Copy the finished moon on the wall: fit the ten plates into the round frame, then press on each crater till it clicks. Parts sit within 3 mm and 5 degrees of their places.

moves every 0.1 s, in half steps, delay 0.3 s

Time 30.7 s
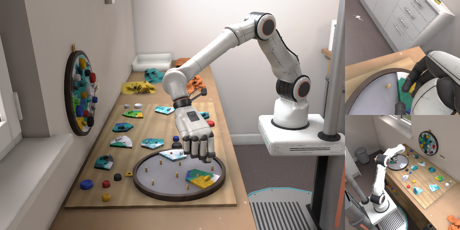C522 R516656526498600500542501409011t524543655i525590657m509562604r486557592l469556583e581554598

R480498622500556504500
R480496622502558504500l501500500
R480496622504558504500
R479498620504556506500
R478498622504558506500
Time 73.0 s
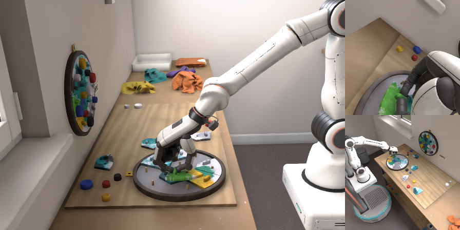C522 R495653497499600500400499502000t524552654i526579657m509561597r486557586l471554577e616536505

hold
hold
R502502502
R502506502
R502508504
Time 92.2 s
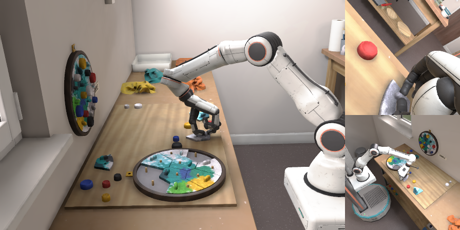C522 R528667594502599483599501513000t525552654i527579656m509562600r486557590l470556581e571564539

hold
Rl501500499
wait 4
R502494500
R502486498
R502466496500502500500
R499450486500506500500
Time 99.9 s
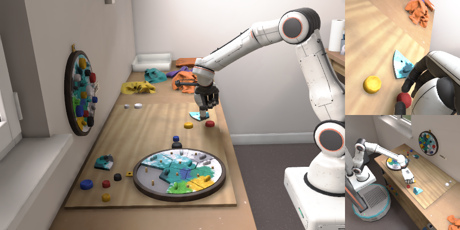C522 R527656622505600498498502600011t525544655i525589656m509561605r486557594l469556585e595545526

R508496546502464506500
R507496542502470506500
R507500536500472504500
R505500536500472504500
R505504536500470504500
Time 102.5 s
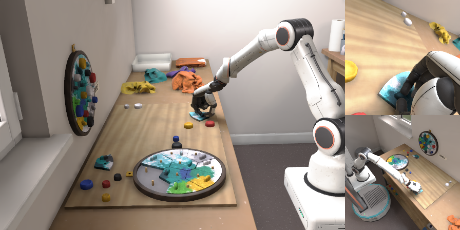C522 R530667651500600500426499567000t524552655i526582656m509562605r486557594l469556585e599555550

Ri502488494m500500496r499500496l502498498
Rl502498498
Rt501512494l502498498
hold
Rr500501500l501499499
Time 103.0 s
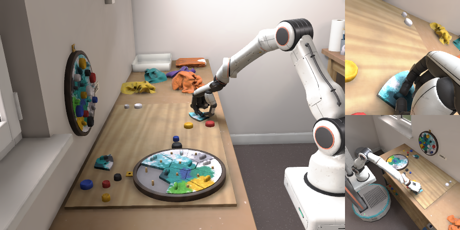C522 R530667651500600500425499567000t525552654i527579656m509561598r486557587l470556579e599556550

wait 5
R502494498
R502486498
R500466496
R495448486500502500500
R480436451500504500500
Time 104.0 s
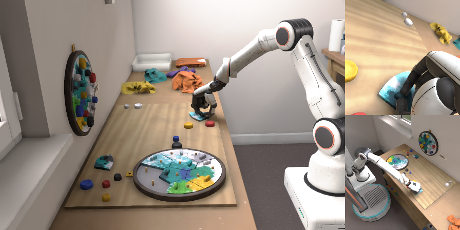C522 R530667651500600500425500567000t524552654i526580656m509561597r486557586l471554577e599555550

R467438414500506500500
R455458389500508500500
R452484379500508498500
R450498376500508498500
R450498376498508500500
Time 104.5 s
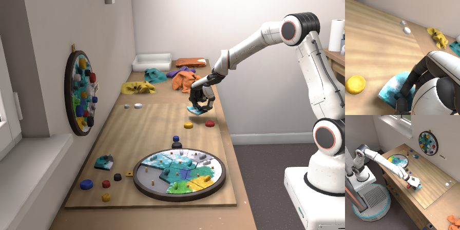C522 R526654641499600500428499569000t524552654i526580656m509561597r486557586l471554577e601548540

R450498378498508500500
R453498381498508498500
R453498381498508498500
R453498381498508500500
R453498381498510500500
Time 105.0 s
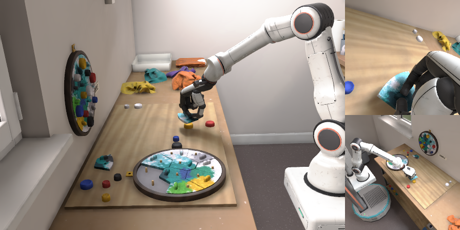C522 R513652609499600501433499575000t524552654i526580656m509561597r486557586l471554577e603541521

R450498380498510500500
R450500376498508500500
R450500378498508500500
R450500378498510500500
R450500376498510500500
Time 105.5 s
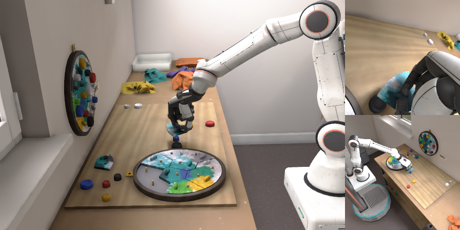C522 R500652576499600501440499580000t524552654i526580656m509561597r486557586l471554577e604539511

R450500376496508500500
R450500374496508500500
R450504376496508498500
R453508381498508500500
R463518411498506500500
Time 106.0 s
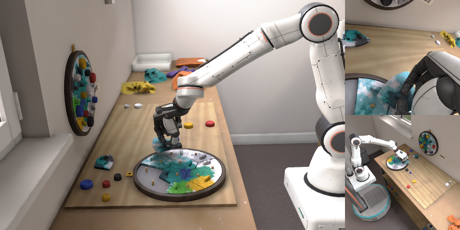C522 R486652543499600501447498585000t524552654i526580656m509561597r486557586l471554577e598540504

R475524440
R490520471496502500500
R499510492
R502502502
hold
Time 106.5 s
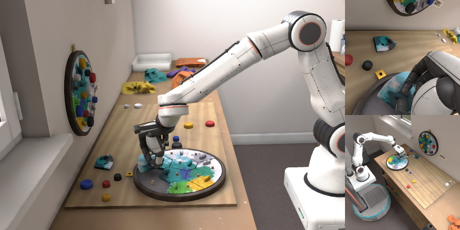C522 R475656515499600501453499588000t524552654i526580656m509561597r486557586l471554577e586544497

hold
hold
R502498502
R502498504
hold
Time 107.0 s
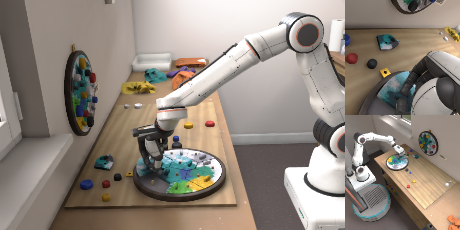C522 R474657514499600500453500588000t524552654i526580656m509561597r486557586l471554577e585545496

R502498504
hold
hold
hold
R502500500502502502500
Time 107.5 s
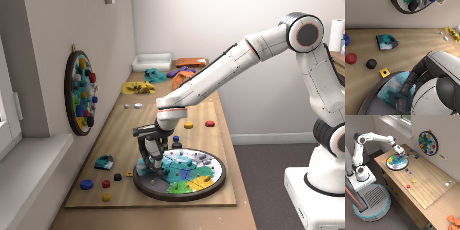C522 R474657515499600500453500588000t524552654i526580656m509561597r486557586l471554577e585545497

R502502500504504506500
R502506500504504504500
R502508500
R502510502
R502510502
R502510502
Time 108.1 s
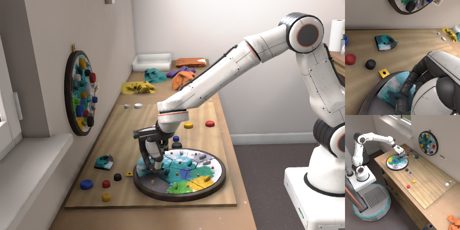C522 R474658515497600502455497589000t524552654i526580656m509561597r486557586l471554577e585545496

R502508500
R502508500
R502508502
R502508502
R502506502
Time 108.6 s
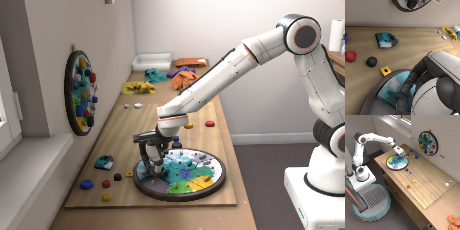C522 R474662515497600502456497590000t524552654i526580656m509561597r486557586l471554577e583546496

R502506500
hold
hold
hold
Rt501506497i501494497l499500500
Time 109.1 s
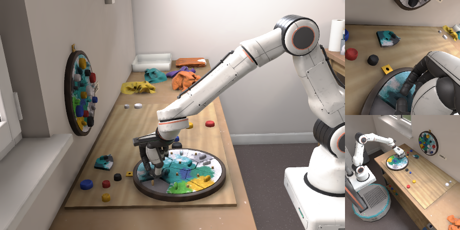C522 R474664515497600502455497589000t524552654i526580656m509561597r486557586l471554577e582546496

R502498502t500501500i500499500l500500499
Rt500499500i500501500l501500500
R502496500t500498500i500502500l501500500
R502492500t500498499i500502499
R500484502t500497500i499503500
R494472506t500494500i499508500m500500503r500500503l500500502
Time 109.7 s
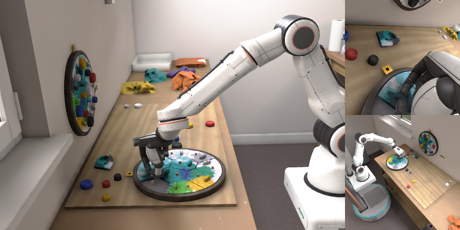C522 R474664515497600502455496589000t524551655i526580657m509561597r486557586l470554577e582546496

R483462515500502500500m500501505
R451466540498506500500m499502505r500501505l500501505
R421478562498508498500m500500503r500500503
R402492576498510498500m500500503r500500503l500501504
R400498576498510500500m500500503r500499502
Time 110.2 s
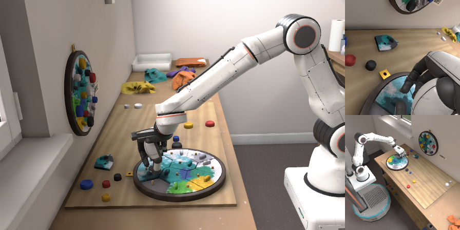C522 R472658516497600502456496590009t524545654i525589657m509561600r486557588l470554579e583546496

R402498576500510500500
R405498574500510500500
R415506567500508502500
R424514558500508502500
R439516545
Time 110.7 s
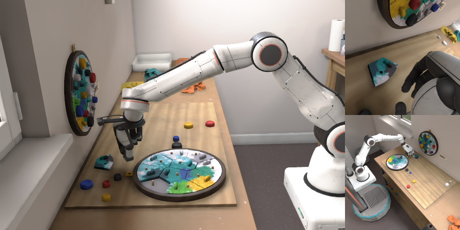C522 R447655535500600500464500593011t524543654i525590657m509562605r486557593l469555584e562560502

R455520536502504504500
R472514522
R487508509500502502500
R496500502
hold
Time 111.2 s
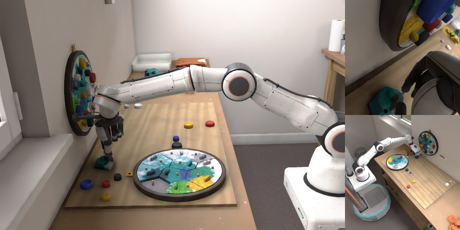C522 R428659549501600500470501595011t524543654i525590657m509562605r486557593l469555584e545583509

hold
hold
hold
hold
R502498498
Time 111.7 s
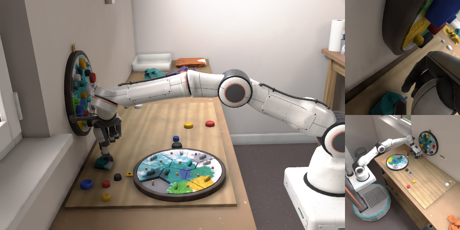C522 R427660551500600500471500596011t524543654i525590657m509562605r486557593l469555584e544587509

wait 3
R502506502t500504500i500495500
R500516502t500505500
R502524502i500495500
R502524500t501503501i501495500
R502516500i501495500
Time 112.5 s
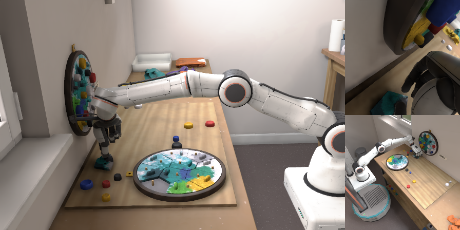C522 R426661550500600500471500596010t524544654i525589657m509562605r486557593l469555584e544587509

R502508500t500503500i500494500
R502502500t500504500i500494500
Rt500504500i500500499
Rt501503498i501495497m500500499r500501499l501501499
Rt501508495i502490494m500500496r500500496l501501497
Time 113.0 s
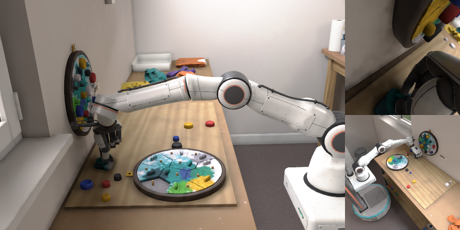C522 R426666551500600500471500596000t525550655i526581657m509562605r486557593l469555584e543588509

Rt502512493i503486492m500500495l501501496
Ri502488493m500500495r500500496l501501496
Rt501513494i502487493m500500496r499500496l502499497
hold
Rl501498498
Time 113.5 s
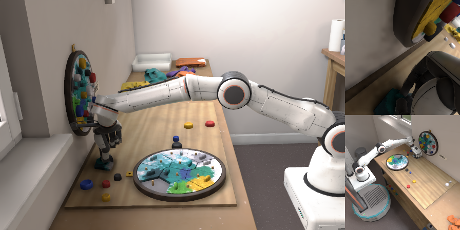C522 R426666551500600500471500596000t525551654i526579656m509562600r486557589l470556580e543588509

hold
Rr500501500
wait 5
R502494500
R504486500
R512468495500508502500
R523452490500518502500
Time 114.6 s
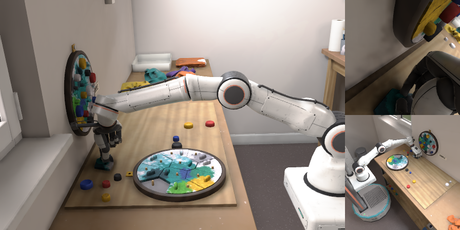C522 R426666551500600500471500596000t524551654i526579656m509562597r486557586l471554577e543588509

R548438476500536500500
R571436464500556498500
R587456453500568498500
R592484449500574496500
R592500447500576494500
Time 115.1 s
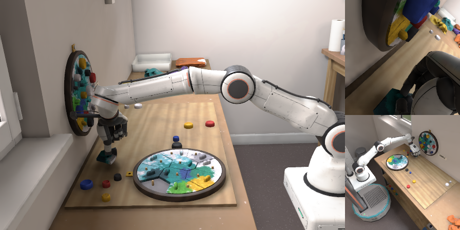C522 R433656547498600500491500600000t524551654i526579656m509562597r486557586l471554577e545583507

R590502443500578494500
R585500439498576494500
R581500437498578496500
R575502438498578496500
R569502434496580494500
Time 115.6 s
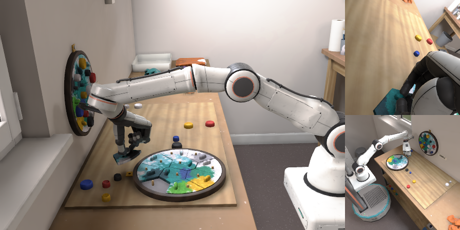C522 R457652533497600500557501582000t524551654i526579656m509562597r486557586l471554577e547580501

R563502433496580494500
R557502431496578496500
R549502436496574498500
R541500441496568498500
R536502443496566498500
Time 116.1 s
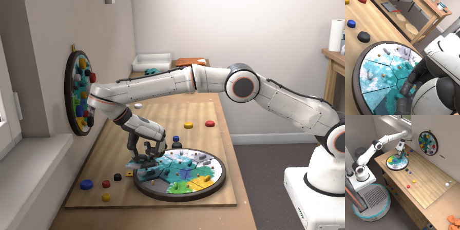C522 R474652515498600501597502523000t524551654i526579656m509562597r486557586l471554577e547580501

R530506443496566498500
R522514452496556498500
R515520463496544500500
R510518477496526502500
R505510492496512502500
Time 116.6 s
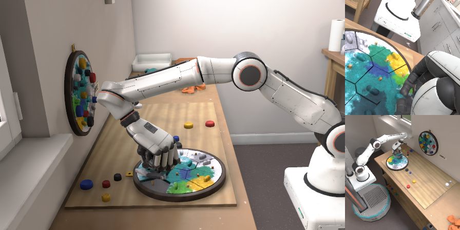C522 R483653499499600501592502461000t524551654i526579656m509562597r486557586l471554577e552572503

R502504498
R502500500498500500500
hold
hold
hold
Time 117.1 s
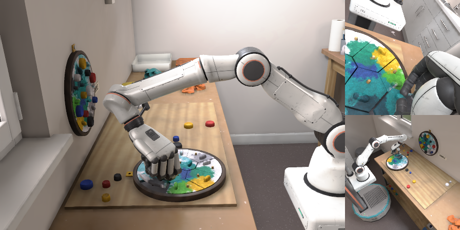C522 R484657495498600500584501446000t524551654i526579656m509562597r486557586l471554577e554569504

R500500502
R500504502502498500500
R500508500
R502508500
R502508502
R502510502
R502510500
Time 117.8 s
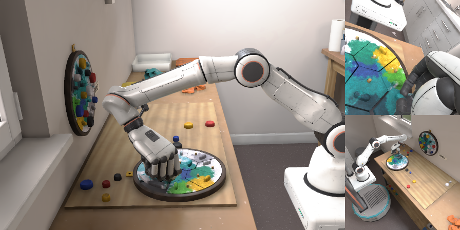C522 R484658495499600501585501447000t524551654i526579656m509562597r486557586l471554577e554570503

R502510500
R502508500
R502508502
R502508502
R502508502
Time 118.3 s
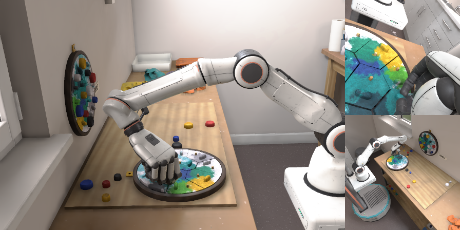C522 R484661495499600501585501447000t524551654i526579656m509562597r486557586l471554577e553571503

R502504500
R502502500
hold
Rl500499500
hold
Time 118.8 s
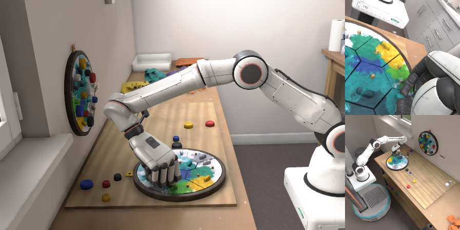C522 R484664495499600501585501447000t524551655i526579656m509562597r486557586l471554577e553571503

hold
R502500502t501509496i502491495
R502498502t500503499i500497499
R502496502t500499500i500501500
R502494500t500498500
R502492500t500498500i500502500
R502486500t500498500i500503500
R502474502t500494500i499508500m500500502r500500502l500501502
R502464502i499508500m500500503r500500503l500501504
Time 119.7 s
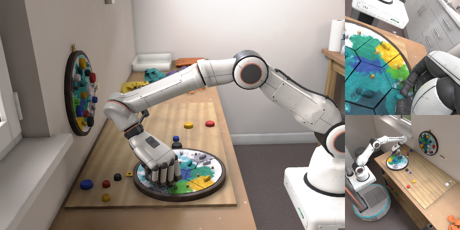C522 R484663495499600501585501447000t524549655i526580657m509562597r486557586l470553577e553571503

R502458500m500499505r500501504l500501504
R502458500t500499500m500500503r500500503l501501504
R502462500m500500503r500500503
R502470500m500501503r500500503
R500482502l500501501
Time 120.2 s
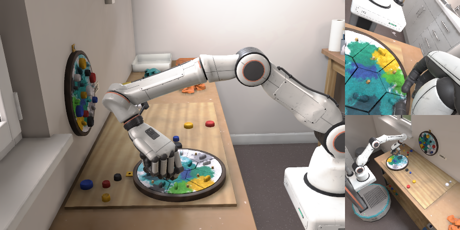C522 R484655495498600500585502447010t524543655i525589657m509561602r486558590l470554581e554569503

R502490502
Rl500500501
R502498500
hold
hold
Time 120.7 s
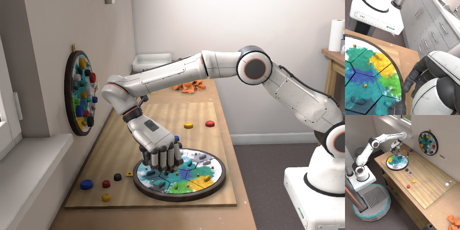C522 R484649495498600501585502447011t524543655i525590657m509562605r486558594l470556584e555568503

hold
Rt500496505i499505506m499500506
Rt500480518i499524519m498502528
Rt500460522i502543521m496539562
Rt499454514i505546510m498573562
Rt498465502i507525501m500571535
Rt498483497i507512497m503543508
Rt498493498m503521500
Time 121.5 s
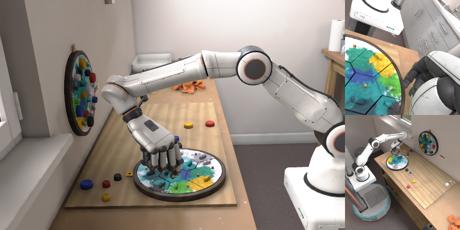C522 R484649495499600501585502447052t524521674i524619678m507569643r486558594l470555585e555568503

Rt499497499
hold
R502498502t500502500i500493501m500498499
R502498506t500508501i500487501m500491499
R505498516500496500500t500513501i500485501m500488500
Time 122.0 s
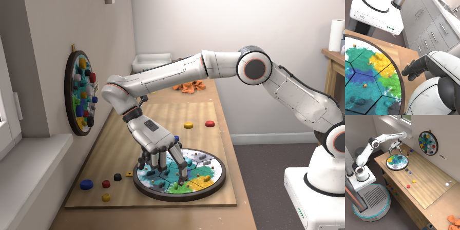C522 R484649495499600501585502447136t521485675i533648677m509648678r486558594l470555585e555568503

R511498543500488500500t500515501i501488500m500487500
R516498575500480498500t500513500i501488500m500487500
R522498599500474498500t500512500i500488500m500488500
R525500612500470498500t500512500i500488500m500488500
R525500616500466498500t500512500i500488500m500488500
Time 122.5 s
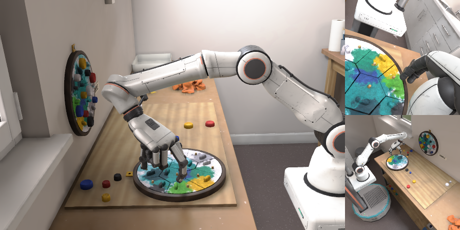C522 R485649499498600501587502451113t522499677i533631678m509636678r486558594l470555585e556568505

R525500618502466498500t500510500i500488500m500488500
R525498618502468498500t500510500i500488500m500488500
R526498620504466498500t500510500i500495500m500488500
R525498618504466498500t500509500i500496500m500495500
R525498618504466498500t500503500m500496500
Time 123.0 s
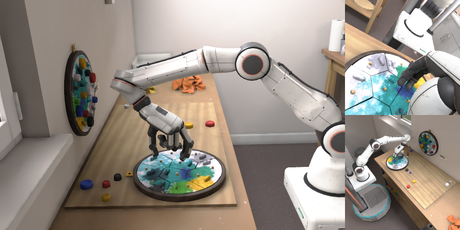C522 R491649529499600499597501478074t521518677i534610678m509615678r486558594l470555585e557567513

R525500618504468498500t500503500
R526500620504466498500i500498500
R526498620502466500500t500510498i499495499m500495499r500500497l500501497
R525496618502466500500t500502500i500499500m500499500r500499500l500501500
R525498618504466500500t500498500i500502500l500500501
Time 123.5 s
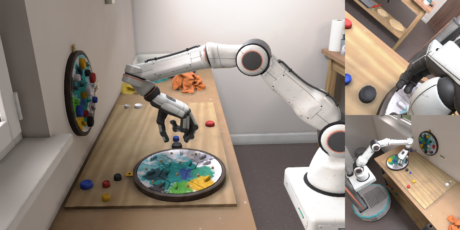C522 R497649561501600499600499509054t521528677i534603678m509604678r486558594l470555585e560566521

R523500619504466500500
R523498619504466500500
R525498618504466500500
R525506614504468500500
R522518607504470502500
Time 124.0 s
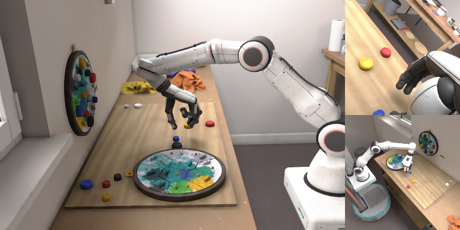C522 R504650593502600499592499540050t521531676i534602678m509602678r486557594l469555584e564566530

R516528579504478502500
R510532545504486502500
R503524518
R502510504
hold
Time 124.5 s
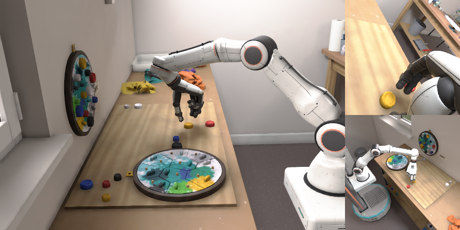C522 R510653622502600500578498563051t521530676i534602678m509602678r486557594l469555585e568567539

R500498498
hold
hold
R504510498t500502500i500498500m500498500
R504522498t500504500i500496500m500496500
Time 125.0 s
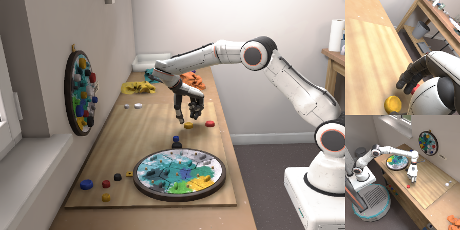C522 R510657625502600502576497565051t521530676i534602678m509602678r486557594l469555585e568568540

R502528498t500504500i500496500m500496500
R502526500t500504500i500496500m500496500
R502516500t500503500i500496500m500496500
R502506498502500500500t500503500i500496500m500496500
R502502498t500503500i500496500m500496500
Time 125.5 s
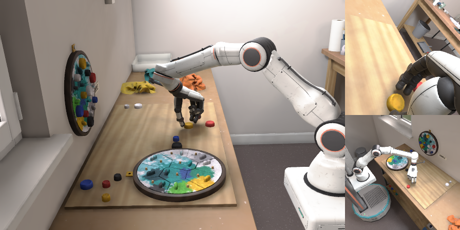C522 R510661625502600502576497565044t522533676i534599678m509599678r486557594l469555585e567569540

Rt500504500i500496500m500495500
Rt500499500i500496500m500501500
Rt500502500i500499500m500499500
Rt501509498i499497499m500496498r499501497l501500498
Rt502516497i499494498m500492497r500500496l501501496
